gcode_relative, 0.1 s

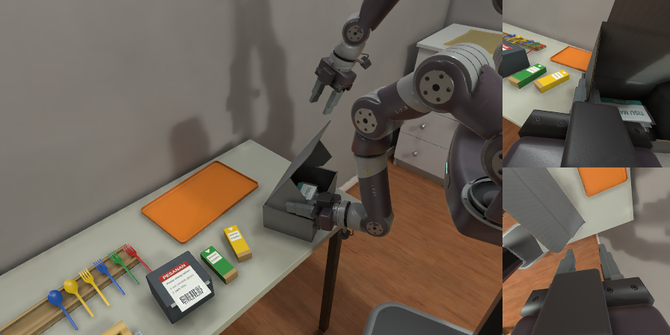R 492 -125 300, 32 5 -95, 87 -41 27, 46. L 476 110 115, 98 2 -18, 2 -100 -1, 6. Base. Camera 202 768 796, 41 -68 -61, -88 -48 -5

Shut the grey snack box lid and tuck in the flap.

T1 G91 G1 X4.9 Y15.2 Z3.2 A-0.4 B1.8 C3.5 S53.5
T2 G91 G1 X0.0 Y0.0 Z0.0 A0.0 B0.0 C0.0 S5.4
